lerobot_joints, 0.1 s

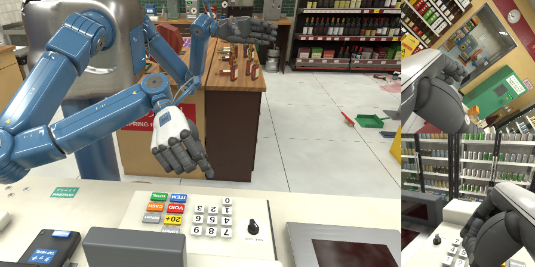R joints -26 58 23 140 -2 -99 113, 527 -645 260, 59 -29 -76, -2 -94 34, 0, tips 30 62 114, 24 68 176, 9 62 106, -14 57 94, -32 55 85. L joints 32 14 -32 138 2 -71 113, 663 -45 487, 48 -88 -6, -88 -48 -2, 136, tips 21 15 175, 30 -148 177, 6 -149 178, -18 -150 173, -40 -147 146. Torso joints 456. Camera 572 -1193 682, -10 86 -50, 99 11 -1
{"right_j1.pos": -26.1, "right_j2.pos": 58.4, "right_j3.pos": 23.1, "right_j4.pos": 140.0, "right_j5.pos": -1.9, "right_j6.pos": -99.3, "right_j7.pos": 113.2, "right_grip.pos": 0, "right_thumb_x.pos": 30.1, "right_thumb_y.pos": 62.4, "right_thumb_z.pos": 114.4, "right_index_x.pos": 24.4, "right_index_y.pos": 68.0, "right_index_z.pos": 176.5, "right_middle_x.pos": 8.8, "right_middle_y.pos": 62.0, "right_middle_z.pos": 105.8, "right_ring_x.pos": -14.0, "right_ring_y.pos": 56.7, "right_ring_z.pos": 93.5, "right_little_x.pos": -31.6, "right_little_y.pos": 55.3, "right_little_z.pos": 84.7, "left_j1.pos": 31.5, "left_j2.pos": 14.0, "left_j3.pos": -32.1, "left_j4.pos": 138.1, "left_j5.pos": 2.2, "left_j6.pos": -71.1, "left_j7.pos": 112.9, "left_grip.pos": 100, "left_thumb_x.pos": 21.3, "left_thumb_y.pos": 15.4, "left_thumb_z.pos": 175.3, "left_index_x.pos": 29.9, "left_index_y.pos": -148.4, "left_index_z.pos": 177.0, "left_middle_x.pos": 5.6, "left_middle_y.pos": -149.0, "left_middle_z.pos": 177.9, "left_ring_x.pos": -17.8, "left_ring_y.pos": -149.9, "left_ring_z.pos": 172.6, "left_little_x.pos": -39.9, "left_little_y.pos": -147.0, "left_little_z.pos": 145.9, "t1.pos": 456.3}

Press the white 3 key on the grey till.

{"right_j1.pos": -28.6, "right_j2.pos": 58.1, "right_j3.pos": 19.2, "right_j4.pos": 138.7, "right_j5.pos": -6.0, "right_j6.pos": -98.9, "right_j7.pos": 114.1, "right_grip.pos": 0, "right_thumb_x.pos": 30.8, "right_thumb_y.pos": 62.9, "right_thumb_z.pos": 114.3, "right_index_x.pos": 24.0, "right_index_y.pos": 68.1, "right_index_z.pos": 176.4, "right_middle_x.pos": 8.8, "right_middle_y.pos": 62.1, "right_middle_z.pos": 105.8, "right_ring_x.pos": -14.0, "right_ring_y.pos": 56.7, "right_ring_z.pos": 93.4, "right_little_x.pos": -31.6, "right_little_y.pos": 55.3, "right_little_z.pos": 84.6, "left_j1.pos": 31.4, "left_j2.pos": 14.0, "left_j3.pos": -32.2, "left_j4.pos": 138.1, "left_j5.pos": 2.1, "left_j6.pos": -70.9, "left_j7.pos": 112.9, "left_grip.pos": 100, "left_thumb_x.pos": 21.3, "left_thumb_y.pos": 15.4, "left_thumb_z.pos": 175.3, "left_index_x.pos": 29.9, "left_index_y.pos": -148.4, "left_index_z.pos": 177.0, "left_middle_x.pos": 5.6, "left_middle_y.pos": -149.0, "left_middle_z.pos": 177.9, "left_ring_x.pos": -17.8, "left_ring_y.pos": -149.9, "left_ring_z.pos": 172.6, "left_little_x.pos": -39.9, "left_little_y.pos": -147.0, "left_little_z.pos": 145.9, "t1.pos": 457.5}
